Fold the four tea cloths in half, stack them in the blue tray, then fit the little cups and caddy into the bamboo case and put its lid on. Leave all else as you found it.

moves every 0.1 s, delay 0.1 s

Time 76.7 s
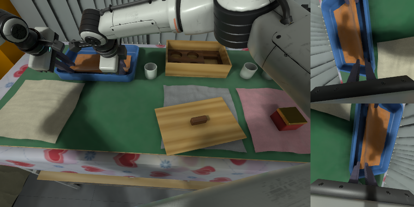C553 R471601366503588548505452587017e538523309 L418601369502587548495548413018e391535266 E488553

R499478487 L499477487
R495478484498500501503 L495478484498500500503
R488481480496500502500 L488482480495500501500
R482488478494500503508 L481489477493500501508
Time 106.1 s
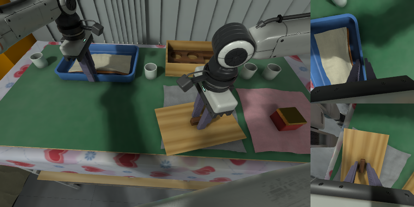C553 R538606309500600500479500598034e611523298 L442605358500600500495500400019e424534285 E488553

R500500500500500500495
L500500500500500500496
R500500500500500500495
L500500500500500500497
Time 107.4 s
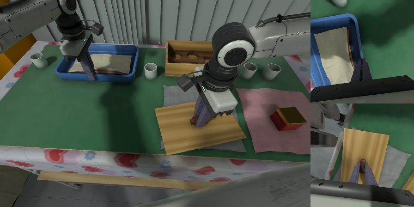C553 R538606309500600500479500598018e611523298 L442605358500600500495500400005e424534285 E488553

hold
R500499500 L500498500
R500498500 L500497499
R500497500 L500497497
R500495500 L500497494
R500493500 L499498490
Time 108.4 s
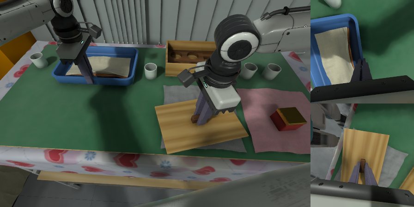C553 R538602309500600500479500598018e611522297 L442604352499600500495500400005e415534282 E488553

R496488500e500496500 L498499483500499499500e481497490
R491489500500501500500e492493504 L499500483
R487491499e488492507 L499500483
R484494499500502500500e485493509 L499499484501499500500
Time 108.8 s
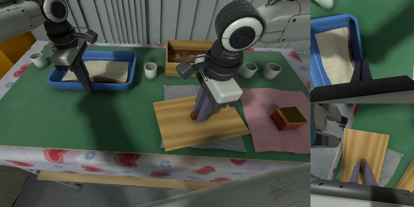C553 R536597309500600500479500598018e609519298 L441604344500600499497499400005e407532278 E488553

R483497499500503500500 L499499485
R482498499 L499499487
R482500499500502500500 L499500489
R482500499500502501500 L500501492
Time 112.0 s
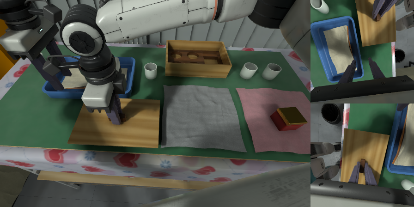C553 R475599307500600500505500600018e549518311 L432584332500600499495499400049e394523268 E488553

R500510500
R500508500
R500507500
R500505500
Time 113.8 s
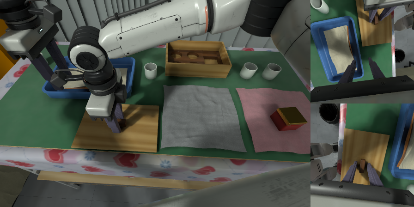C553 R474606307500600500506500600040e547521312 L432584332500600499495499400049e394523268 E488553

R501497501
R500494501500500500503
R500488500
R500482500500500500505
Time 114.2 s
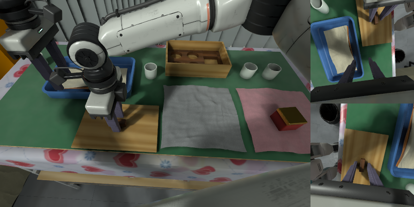C553 R475604307500600500506500600040e548520312 L432584332500600499495499400049e394523268 E488553

R500478500
R500478500
R504486500 L503500499
R509495500 L506500499e501496500
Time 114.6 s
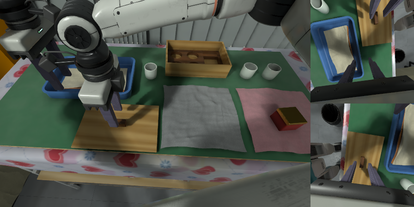C553 R475595307500600500506500600045e549516311 L432584332500600499495499400049e394523268 E488553

R518500502 L511501499
R526500503 L516502498
R532500503 L523503496
R536500504e534496500 L528503495
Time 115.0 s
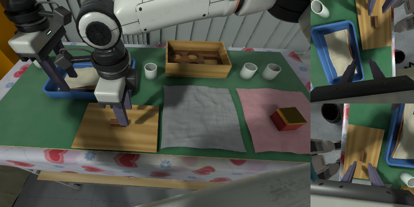C553 R484595308499600500506500600045e557515312 L438585331500600499495499400049e396523269 E488553

R538500504e536496498 L532504495
R538500503499500499503e536499497 L535504495
R538500504e536501496 L536504495500501500500
R538500504e537499493 L536505494
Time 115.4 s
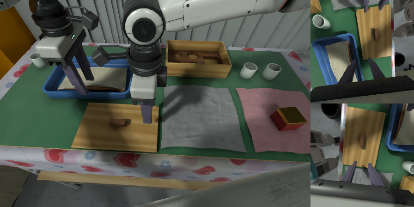C553 R500595309500600500506500600045e573514311 L453586329499600500495500400049e401523274 E488553

R538500503 L535505494
R537500503 L535505494
R537500504 L535504495e521498511
R538500504 L536504495
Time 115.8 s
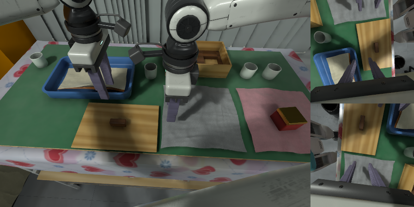C553 R517595311500600500506500600048e589515308 L469589326499600499494499400049e409524279 E488553

R538499504 L536504495
R538499504 L535505494
R537500504500501500500 L535504495
R537500504 L535504495
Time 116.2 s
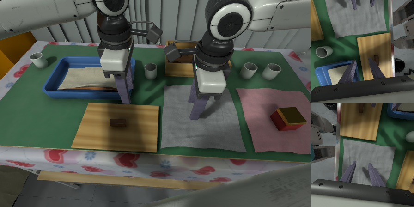C553 R536595313499600500506500600048e610518297 L486591324499600499494499400049e423524285 E488553

R538500503e528503476 L535504494
R538500503500500499503e527505475 L535504495
R537500504e526508474 L535505495
R538501504 L535506495501501500500e530500504
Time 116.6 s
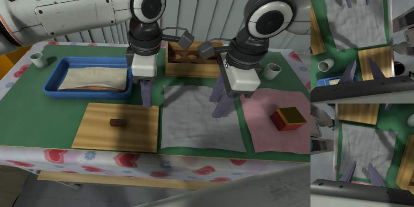C553 R551595314499600500506500600048e620520289 L500593322499600499494499400049e432525287 E488553

R536502504 L533508495e527500502
R532506503500500499503 L529511495
R523514502 L520517497
R514520502 L511521499500500499500
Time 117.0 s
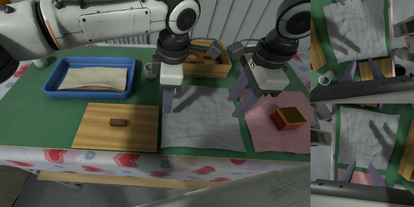C553 R566597316500600500506500600051e629525277 L514597319499600500493500400049e445526288 E488553

R506521502 L504521500
R501519500 L501519500
R500515499 L500515500
R500512500 L499511500
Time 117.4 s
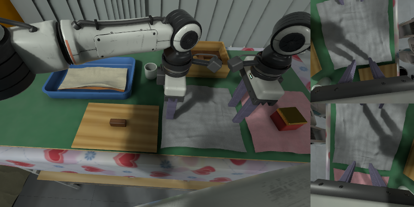C553 R568605316500600500507500600051e631528276 L516606319500600500493500400049e448531289 E488553

R500508500 L499507500
R500505500 L500505500
hold
hold
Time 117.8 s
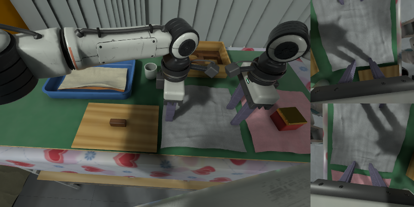C553 R568609316500600500507500600051e630528276 L515609319500600500493500400049e448533289 E488553

hold
R499501500 L500500500
R500502500 L500501500
R500502500 L500502500
R500502500 L500503500
R500503500500500500497
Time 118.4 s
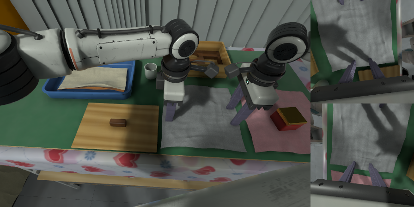C553 R568609316500600500507500600051e630529276 L515609319500600500493500400049e448534289 E488553

R500503500 L500502500
L500503500
R500503500500500501496
L500503500
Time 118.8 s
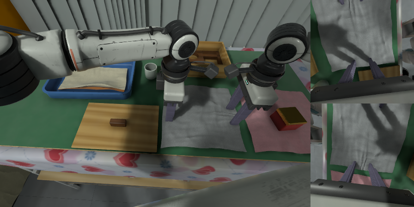C553 R568609316500600500507500600048e630529276 L515609320500600500493500400049e448534289 E488553

R500502500
R500502500499500500496 L500504500500500500494
hold
R500503500 L500503500
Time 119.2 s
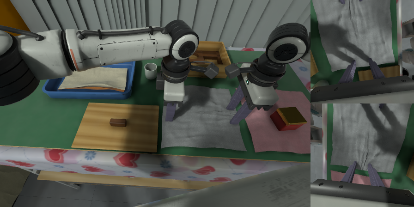C553 R568609316500600500507500600043e630529276 L515609320500600500493500400049e448534289 E488553

R500503500500500500500
hold
hold
R500502500500500500493 L500503500500500500494
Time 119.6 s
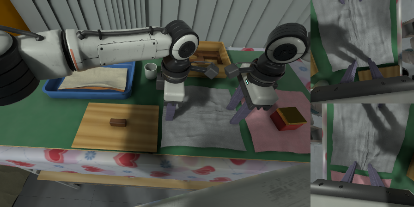C553 R568609316500600500507500600043e630529276 L515609319500600500493500400044e448534289 E488553

hold
R500503500
hold
hold
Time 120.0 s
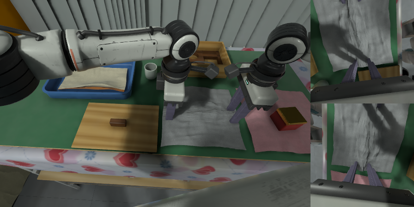C553 R568609316500600500507500600037e630529276 L515609319500600500493500400038e448534289 E488553

hold
R500503500499500500494 L500502500500500500493
hold
R501502500 L500503501
L500503501500500500504
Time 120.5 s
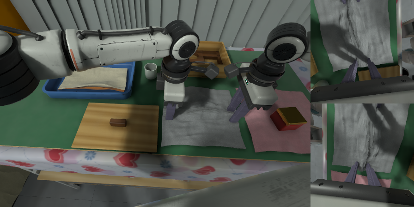C553 R568609316500600500507500600031e630529277 L515609319500600500493500400038e448534289 E488553

R500503500
hold
R501503500500500500494 L500503500500500500494
hold
hold
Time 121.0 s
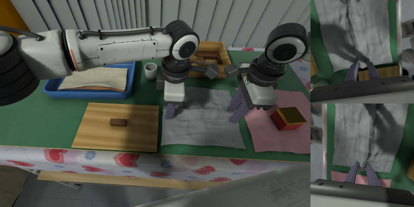C553 R568609316500600500507500600031e630529276 L516609319500600500493500400032e448534289 E488553

hold
hold
hold
R500504500500500500493 L500503501500500500493
hold
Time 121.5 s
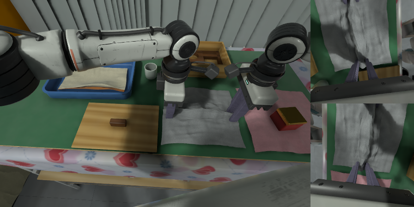C553 R568609316500600500507500600025e630529276 L516609319500600500493500400026e448534289 E488553

R501503500
hold
R500503500499500500494 L500502501500500500494
hold
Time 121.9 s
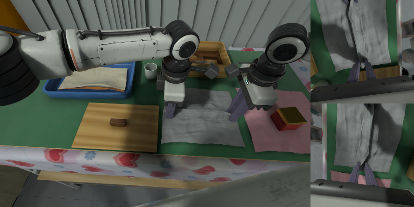C553 R568609316500600500506500600013e630529276 L516609319500600500493500400013e448534289 E488553

hold
L500503501
R501504500500500500495 L500503501500500500495
hold
R501503499
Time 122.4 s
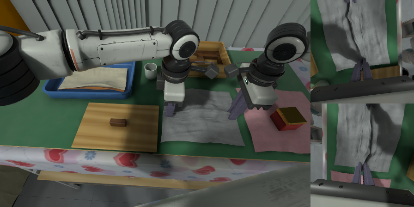C553 R568609316500600500506500600007e630529277 L516609319500600500493500400007e448534289 E488553

hold
R500503500500500500495 L499503500500500500495
hold
R501504500
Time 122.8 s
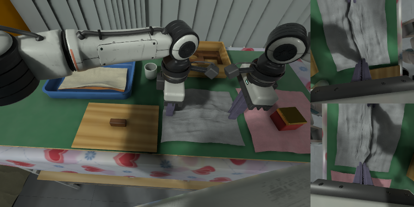C553 R568609316500600500506500600002e630529276 L516609319500600501493501400003e448534289 E488553

hold
R501503500
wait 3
R501502500 L500502500
R501500500 L500500500
R500497500 L499497500
R500493500 L499493500
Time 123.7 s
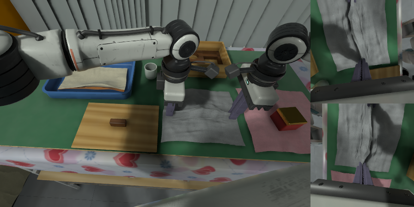C553 R568609316500600500506500600002e630529276 L516609319500600500493500400003e448534289 E488553

R500489500 L500488500
R500486501 L500486499
R500483501 L500484499
R500481500 L500481500
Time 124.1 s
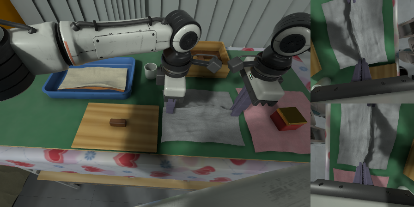C553 R568604316500600500506500600002e631528275 L515604319500600500493500400003e447532289 E488553

R500478500 L500477500
R500475500 L499475500
R500473500501500500500 L500473500501499500500
R500472500 L500473500e500482498
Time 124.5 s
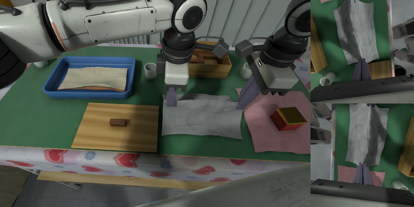C553 R568593316500600501506499600002e631526275 L515593319500600500493500400003e447527288 E488553

R500472500 L500472500
R499472501 L499472500
R497472501 L498472500
R495473501501500500500e496489504 L495473500501500500500
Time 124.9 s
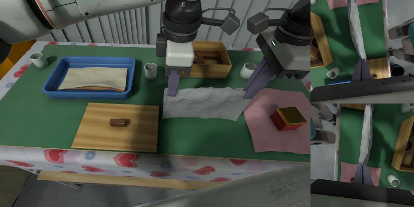C553 R568581316500600501506499600002e631524275 L515581319500600501494501400003e447520287 E488553

R490475502e493487508 L489475501
R483479502502499500500e489485512 L483479502502499500500
R477485504 L477485504502499500500
R474491504502500500500 L474490504502500500500
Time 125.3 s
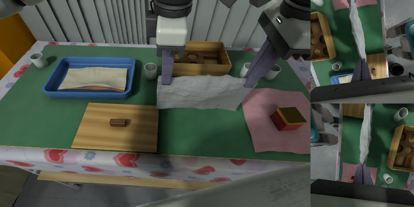C553 R562570317500600504505496600002e627518278 L509570320500600504495504400003e443514286 E488553

R472496505503500500500 L472495504503500500500
R472498505503499500500 L472498504503500500500
R471499505503499500500 L472499504502500500500e474497494
R472499505503500500500 L472499504502499501500
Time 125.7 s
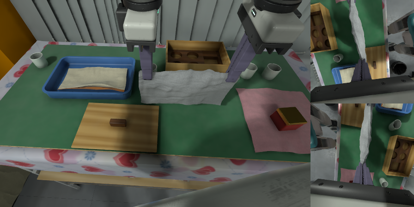C553 R548568319501600508505492600002e618512288 L496568322501600508495508400003e429513284 E488553

R472499504503500501500 L471499504502499501500
R471499504503500501500 L471499503502500500500
R471499505502500500500e477488514 L471499504502500500500
R471499505502500500500 L471499504503499500500
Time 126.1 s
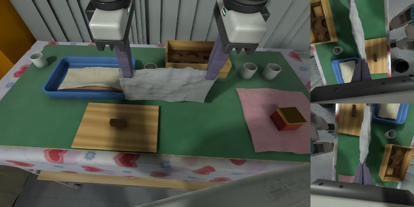C553 R537568321500599512505488599002e611509294 L484568323500599511495511401003e420513282 E488553

R472499504503499500500 L472499504
R472499504503499500500 L472499504502500500500
R472499505503500500500 L472499504503500500500
R471499505503500501500 L471499504503500500500
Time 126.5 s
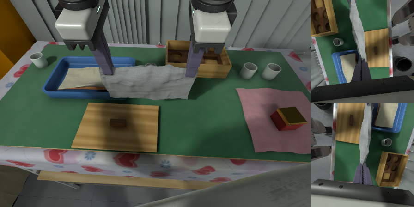C553 R524568323501599515504485599002e599504299 L472567325500599515496515401003e410515277 E488553

R471498504503500501500 L471499504502500500500
R472498504503500500500e474492507 L472499504502500501500e481500486
R472499505503499500500e473492506 L472499504503499501500e481499486
R472499505e474494505 L472498504503499500500e481502485
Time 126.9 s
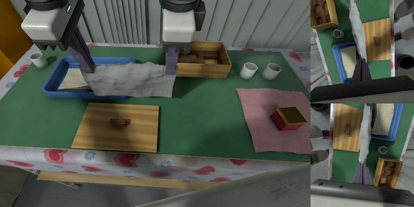C553 R512567325501598519504481598002e587502304 L459567327500598519496519402003e400516272 E488553

R472499505502500500500 L471499504502500500500e481505485
R472499505503500500500 L471499504502500500500e483503485
R472499504503499500500 L472499504503499500500
R472499504503499500500 L472499504
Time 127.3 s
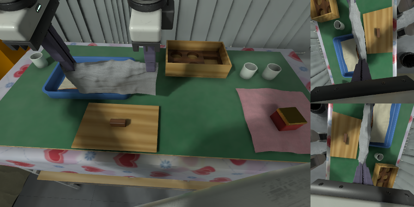C553 R498566327501597523503477597002e572499306 L445566329501597523497523403003e391517263 E488553

R473498504503500501500 L473499504502500500500
R474499504503500501500 L474499504503500500500
R477499504 L477499503
R479499503502499500500 L479499502502500500500
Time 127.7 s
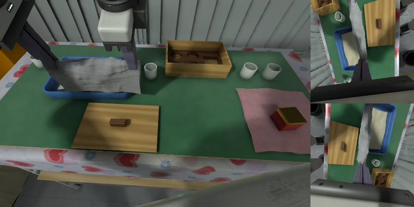C553 R487566329501597526503474597002e563499307 L434566330501596526497526404003e386519259 E488553

R483499503 L482499503
R485499503502500500500 L486499502501499501500
R489499502 L489499502501499501500
R491499501 L491499501501500500500
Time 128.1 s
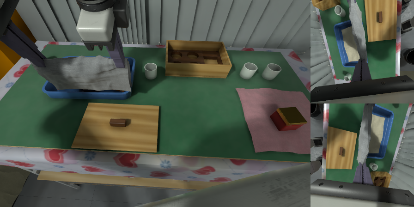C553 R480566330501596528503472596002e555499306 L427566331500596528498528404003e383520255 E488553

R494499501501500501500 L494499501
R496500501 L496500501501500500500
hold
hold
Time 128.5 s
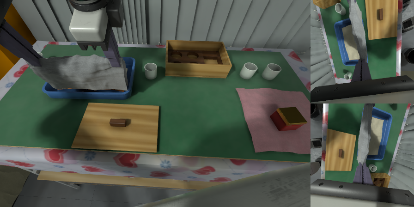C553 R477565331500596529503471596002e552500306 L425565331500596529498529404003e382521253 E488553

hold
hold
hold
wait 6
R500500502501500499500 L500500502
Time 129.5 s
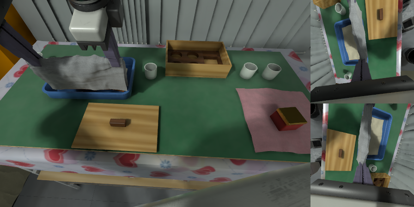C553 R478565330500596529503471596002e552500306 L425565331500596529498529404003e382521253 E488553

R499500505 L499500504501500500500
R498501509502500500500e498498499 L498501509502500500500
R498501512503500500500e498498499 L497501513503500500500
R497501517504500500500e497501500 L497501518504500500500
